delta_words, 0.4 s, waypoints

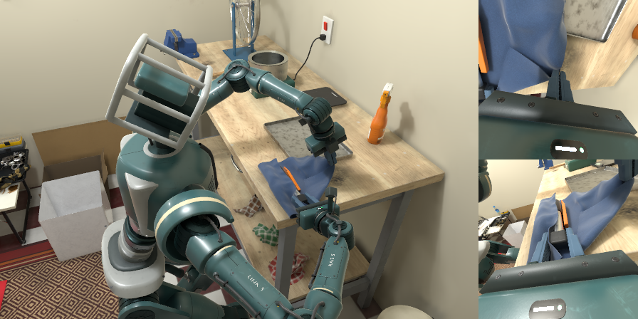R 177 744 773, -33 26 91, 94 0 34, 31. L 285 690 890, 35 93 12, 87 -37 32, 2. Base. Camera 1647, -1 61 79, 100 1 0

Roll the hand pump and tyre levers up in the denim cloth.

R right 0 close 8 L open 1 B500500500
